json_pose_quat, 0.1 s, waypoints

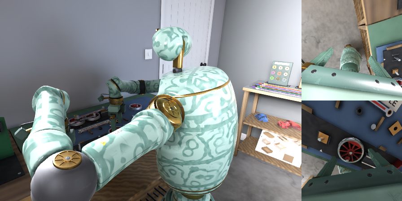R 402 -21 70, 0 0 -100, 25 -97 0, 98. L 361 367 124, -1 -1 -100, 58 -82 0, 110. Base. Camera -58 717 508, 33 -88 -33, -93 -36 1
{"right": {"position": [0.402, -0.021, 0.070], "rotation": [0.002, -0.992, -0.127, 0.000], "gripper": 0.098}, "left": {"position": [0.361, 0.367, 0.124], "rotation": [0.002, 0.953, 0.302, -0.004], "gripper": 0.110}, "base": [0.000, 0.000, 0.000]}

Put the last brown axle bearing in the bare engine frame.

{"right": {"position": [0.398, -0.063, 0.135], "rotation": [0.001, -0.992, -0.127, 0.006]}, "left": {"position": [0.361, 0.366, 0.123]}, "base": [0.000, 0.000, -0.001]}
